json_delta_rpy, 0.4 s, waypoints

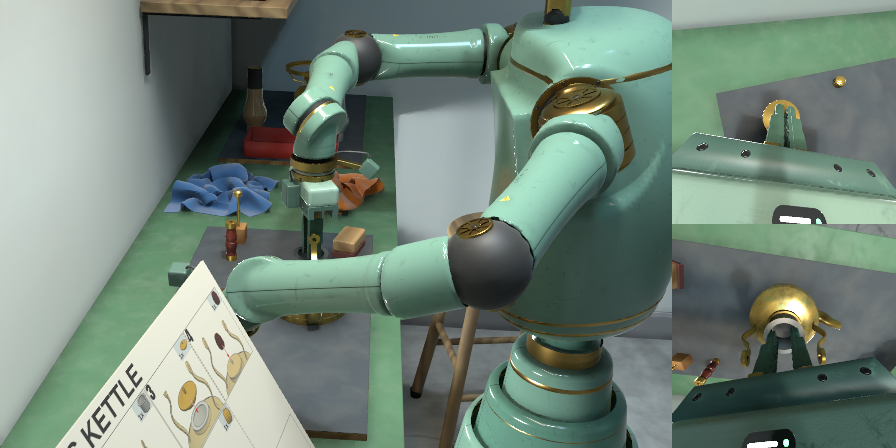R 437 100 117, 0 -1 -100, -35 94 -1, 18. L 599 333 41, 59 -29 -75, -44 -90 0, 3. Base. Camera 360 1313 681, 3 -92 -39, -100 -5 4

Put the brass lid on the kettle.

{"right": {"position": {"x": 0.4, "y": 0.2, "z": -9.7}, "grip": 0.23}, "left": {"position": {"x": -0.1, "y": -0.1, "z": 0.2}, "rotation": {"roll": 0.6, "pitch": -0.2, "yaw": 0.0}, "grip": 0.00}, "base": {"forward": 0.3, "left": -0.5, "turn_left": 0.0}}
